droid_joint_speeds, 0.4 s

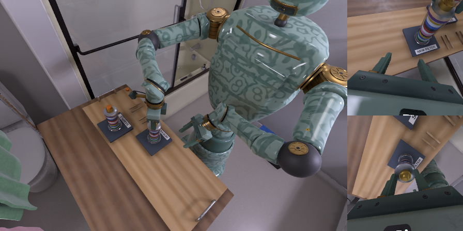R joints 79 30 -78 95 115 -116 -34, 484 -129 1008, 1 1 -100, -70 -71 -1, 46. L joints 89 15 -122 122 44 -82 -54, 401 -13 939, 60 -32 -74, -49 -87 -2, 71. Torso joints 388. Base. Camera 734 177 1597, -46 -38 -80, -74 67 11

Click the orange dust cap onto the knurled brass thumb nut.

[0.01, 0.01, -0.01, 0.01, 0.00, 0.00, 0.01, 0.61, 0.00, 0.00, 0.00, 0.00, 0.00, 0.00, 0.00, 0.35, 0.000, 0.000, 0.000, 0.000]
